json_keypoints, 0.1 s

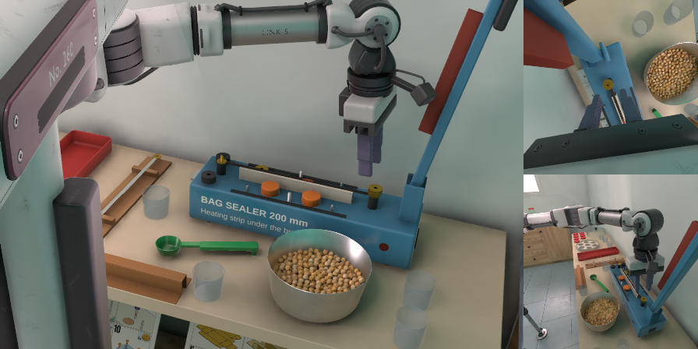R 674 -471 153, -1 -12 -99, -92 38 -4, 33. Base. Camera -300 -310 710, 85 0 -52, 4 -100 7
{"arm": {"points": [675.3, -456.2, 271.9, 698.6, -481.2, 153.9, 649.8, -461.1, 151.8]}, "base": [0.0, 0.0, 0.000]}

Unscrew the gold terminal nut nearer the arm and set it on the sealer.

{"arm": {"points": [677.7, -464.4, 263.6, 696.3, -495.7, 146.3, 652.5, -466.3, 143.4]}, "base": [0.0, 0.1, 0.000]}
